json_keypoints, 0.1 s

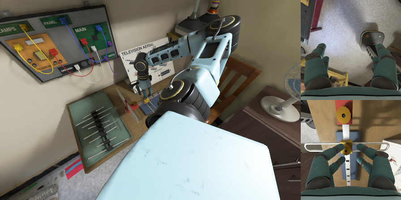R 291 -449 920, -1 1 -100, 86 -51 -1, 28, tips 19 -23 131, 19 21 131, -19 22 131, -19 -22 131. L 303 440 1112, 0 0 -100, 0 -100 0, 112, tips 19 66 131, 19 -66 131, -19 -66 131, -19 66 131. Base. Head -66 52. Camera 81 -68 1415, 25 -56 -79, -91 -41 0
{"right": {"points": [291.7, -450.2, 1039.7, 270.3, -437.2, 919.9, 311.3, -461.3, 919.4], "thumb": [18.6, -22.5, 130.8], "index": [18.6, 21.2, 130.8], "middle": [-18.6, 22.4, 130.9], "ring": [-18.6, -22.0, 130.8]}, "left": {"points": [303.6, 439.9, 1231.8, 303.4, 373.9, 1111.9, 303.6, 505.6, 1111.7], "thumb": [18.6, 66.0, 131.1], "index": [18.6, -66.1, 131.0], "middle": [-18.6, -66.1, 131.0], "ring": [-18.6, 66.1, 131.1]}, "base": [0.0, 0.0, 0.000], "head": [-1.153, 0.907]}

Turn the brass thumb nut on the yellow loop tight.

{"right": {"points": [269.8, -434.8, 1039.4, 249.6, -422.3, 919.6, 289.0, -445.6, 919.3], "thumb": [18.5, -20.8, 130.8], "middle": [-18.6, 23.0, 130.7], "ring": [-18.6, -21.8, 130.8]}, "left": {"points": [305.5, 439.2, 1231.8, 305.2, 373.3, 1111.8, 305.3, 505.0, 1111.7]}, "base": [0.3, 0.0, 0.000]}
